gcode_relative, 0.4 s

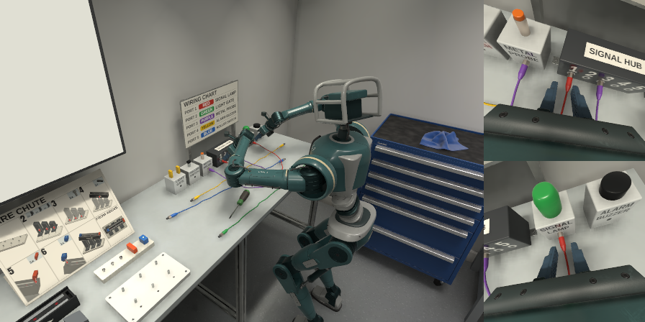R 604 -235 940, 62 -3 -78, -5 -100 -1, 27. L 605 72 941, 62 3 -78, 6 -100 1, 27. Base. Camera -317 1163 1774, 51 -69 -52, -80 -60 0

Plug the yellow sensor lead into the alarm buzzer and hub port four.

T1 G91 G1 X-26.0 Y-18.1 Z7.7 A0.3 B0.2 C-15.2 S26.7
T2 G91 G1 X-14.7 Y56.6 Z8.8 A0.1 B0.4 C13.0 S26.7
